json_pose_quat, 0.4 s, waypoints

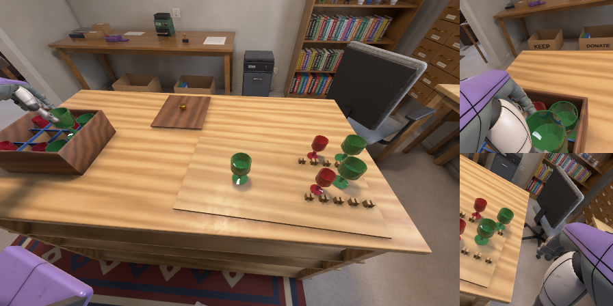R 345 -340 291, 0 0 -100, 100 0 0, 96, tips 15 -12 123, 21 106 124, 4 106 125, -13 107 122. L 388 663 168, 24 -16 -96, -55 -84 0, 34, tips 14 -13 124, 15 -78 125, 6 -45 62, -10 -43 56. Base. Head 20 48. Camera 171 27 458, 63 23 -74, 34 -94 0
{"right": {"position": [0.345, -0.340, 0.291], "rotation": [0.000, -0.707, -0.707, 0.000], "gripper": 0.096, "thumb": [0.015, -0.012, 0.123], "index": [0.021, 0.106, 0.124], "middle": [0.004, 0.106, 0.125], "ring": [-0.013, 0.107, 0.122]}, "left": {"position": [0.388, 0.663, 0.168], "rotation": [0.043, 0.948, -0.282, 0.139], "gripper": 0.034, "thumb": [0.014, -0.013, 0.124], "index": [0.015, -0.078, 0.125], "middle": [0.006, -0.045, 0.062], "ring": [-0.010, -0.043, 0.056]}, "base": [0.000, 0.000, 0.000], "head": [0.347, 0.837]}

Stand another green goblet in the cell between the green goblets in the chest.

{"right": {"position": [0.345, -0.340, 0.290]}, "left": {"position": [0.388, 0.663, 0.119], "rotation": [0.042, 0.948, -0.282, 0.140], "gripper": 0.018, "thumb": [0.015, -0.027, 0.123], "index": [0.016, -0.065, 0.123]}}
